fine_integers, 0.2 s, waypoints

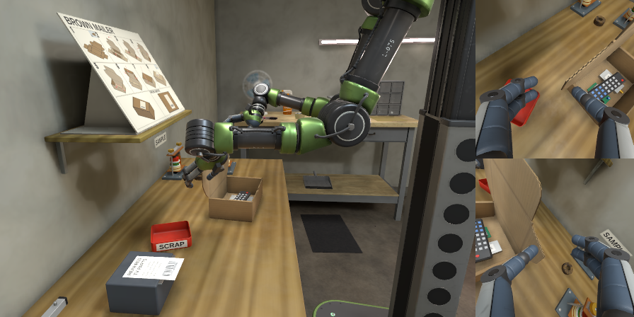R 615 -172 240, 71 51 -50, 71 -46 53, 52, tips 0 -35 145, 12 34 146, -12 34 147. L 616 186 171, 50 -44 -74, -66 -75 0, 52, tips 0 35 145, 12 -34 146, -12 -34 146. Base. Camera 287 1017 498, 23 -93 -28, -97 -24 -1
61546,-17200,24041,21641,16158,15653,5180,0,-3478,14511,1152,3417,14626,-1151,3406,14658,61586,18574,17131,25435,-9577,9784,5239,0,3515,14486,1151,-3423,14632,-1152,-3444,14629,0,0,0

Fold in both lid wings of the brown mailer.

61894,-18592,19056,27921,12944,12762,5225,0,-3503,14515,1151,3449,14631,-1151,3439,14663,61576,18591,17130,25435,-9578,9791,5297,0,3543,14489,1151,-3488,14636,-1151,-3480,14634,-10,19,3
